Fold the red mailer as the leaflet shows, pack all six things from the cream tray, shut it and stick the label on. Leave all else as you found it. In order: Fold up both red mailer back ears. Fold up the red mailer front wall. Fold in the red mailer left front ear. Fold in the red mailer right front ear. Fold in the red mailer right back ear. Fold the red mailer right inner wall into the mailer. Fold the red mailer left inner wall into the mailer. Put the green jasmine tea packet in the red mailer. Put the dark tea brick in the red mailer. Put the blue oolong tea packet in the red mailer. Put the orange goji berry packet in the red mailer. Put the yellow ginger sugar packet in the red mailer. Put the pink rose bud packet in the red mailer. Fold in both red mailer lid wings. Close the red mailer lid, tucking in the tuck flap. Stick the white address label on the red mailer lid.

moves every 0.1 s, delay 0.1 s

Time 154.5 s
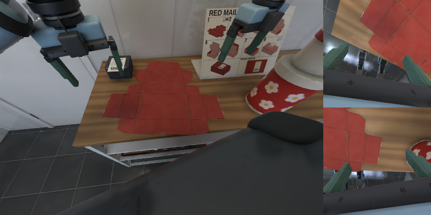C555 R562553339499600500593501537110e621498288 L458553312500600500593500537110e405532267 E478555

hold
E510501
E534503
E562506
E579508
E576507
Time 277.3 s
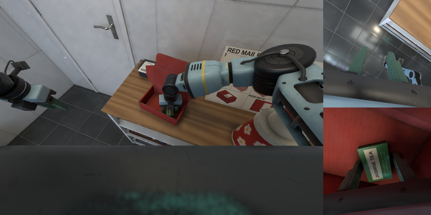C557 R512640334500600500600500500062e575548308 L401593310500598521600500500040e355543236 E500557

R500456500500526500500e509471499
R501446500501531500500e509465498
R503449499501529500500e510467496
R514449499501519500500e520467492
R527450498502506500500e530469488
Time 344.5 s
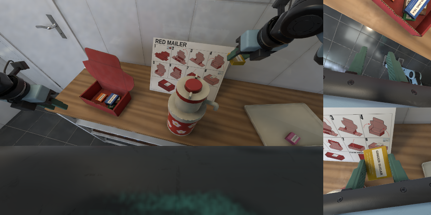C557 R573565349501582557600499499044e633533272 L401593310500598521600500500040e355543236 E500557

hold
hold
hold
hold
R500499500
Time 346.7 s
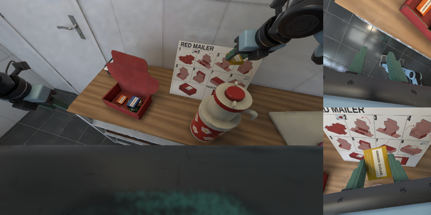C557 R572565350500582557600500500044e634533271 L401594310500598521600500500040e357543236 E500557

B509538507
B509539507
B510539506
B510538506
B509537506
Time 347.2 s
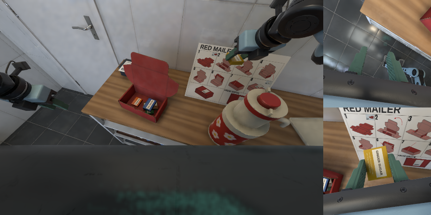C557 R572565350500582557600500500044e634533271 L401594310501598521600500500040e357543236 E500557

B508536506
B508534506
B508532506
B507529505
R501500500 B506526504
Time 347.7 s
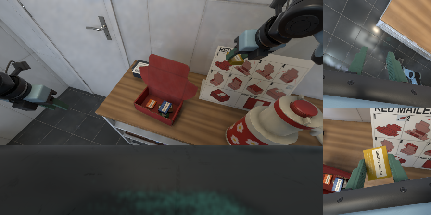C557 R573565350501582557600500500044e634533271 L401594310501598521600500500040e357543236 E500557

B506523503
B505520503
B504517503
B503513503
B502509502
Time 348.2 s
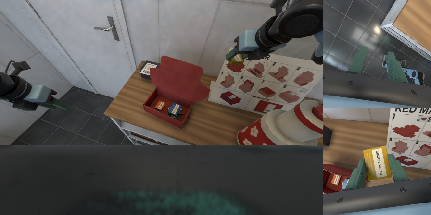C557 R572565350501582557600500500044e633533272 L401594310501598521600500500040e356543236 E500557

B501505501
hold
hold
R479508485500504500500
R456517470500509500500
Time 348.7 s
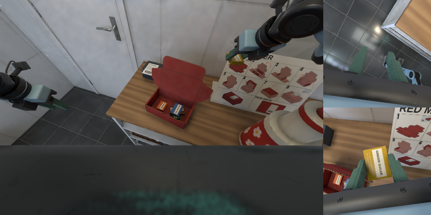C557 R569566348501582557600500498044e631533274 L401594310500598521600500500040e355543237 E500557

R445522466501511500500
R447523470500510500500e463498538
R449528479500510500500e455500541
R450532489500510501500e447507541
R450537500500510501500e444515538
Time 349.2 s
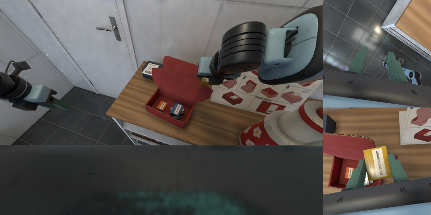C557 R544579335512582556598499480044e616533290 L401594310500598521600500500040e355543237 E500557

R450541507500510501500e440520533
R450543511500510500500e439524527
R451543513501510500500e438527521
R451543514501510501500e439528514
R452544513500509501500e441529508
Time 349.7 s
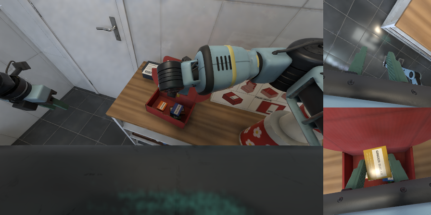C557 R517601339523582553592499461044e584543306 L401594310500598521600500500040e355543236 E500557

R462543510501507501500e452528501
R474547507500505501500e465530497
R488547505e480528495
R497548502e490527495
R501536501e496519496
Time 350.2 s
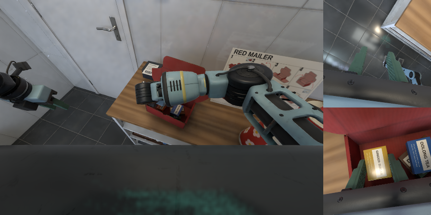C557 R502627344528582550587500451044e560559307 L401594310500598521600500500040e355543237 E500557

R501522500
R501511500500500500500
R501506500500500500515
R500502500500500500510
hold
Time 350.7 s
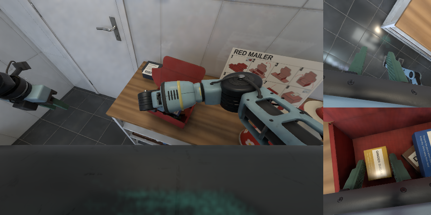C557 R502636344528582550588500452057e559566306 L401594310500598521600500500040e355543237 E500557

hold
hold
hold
R501480501491500505500
R502461500481501510500
R503452499476501513500e527475505
